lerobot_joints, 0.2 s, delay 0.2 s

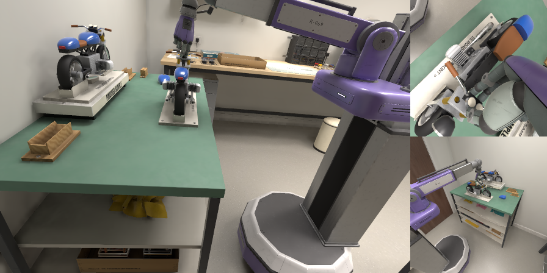R joints 16 99 180 7 -93 -110, 697 -189 1071, 16 -52 -84, 0 85 -53, 16, tips 15 31 122, 24 62 123, 6 62 123, -8 28 65, -17 31 57. Torso joints 703. Base. Camera 681 779 1201, -11 -87 -48, -99 6 11
{"j1.pos": 15.8, "j2.pos": 98.5, "j3.pos": 179.7, "j4.pos": 7.3, "j5.pos": -92.7, "j6.pos": -110.4, "grip.pos": 17, "thumb_x.pos": 14.7, "thumb_y.pos": 31.0, "thumb_z.pos": 121.7, "index_x.pos": 23.8, "index_y.pos": 62.1, "index_z.pos": 122.8, "middle_x.pos": 5.9, "middle_y.pos": 61.9, "middle_z.pos": 122.7, "ring_x.pos": -8.1, "ring_y.pos": 28.2, "ring_z.pos": 64.8, "little_x.pos": -16.9, "little_y.pos": 30.6, "little_z.pos": 56.7, "t1.pos": 702.8, "forward.pos": 0.0, "left.pos": 0.0, "turn_left.pos": 0.0}

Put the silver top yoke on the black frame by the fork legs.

{"j1.pos": 15.9, "j2.pos": 98.4, "j3.pos": 179.6, "j4.pos": 7.3, "j5.pos": -92.6, "j6.pos": -110.5, "grip.pos": 16, "thumb_x.pos": 14.2, "thumb_y.pos": 30.4, "thumb_z.pos": 121.7, "index_x.pos": 23.8, "index_y.pos": 63.1, "index_z.pos": 122.8, "middle_x.pos": 5.9, "middle_y.pos": 62.0, "middle_z.pos": 122.8, "ring_x.pos": -8.1, "ring_y.pos": 27.7, "ring_z.pos": 64.4, "little_x.pos": -15.9, "little_y.pos": 30.6, "little_z.pos": 56.7, "t1.pos": 702.8, "forward.pos": 0.0, "left.pos": 0.2, "turn_left.pos": 0.0}
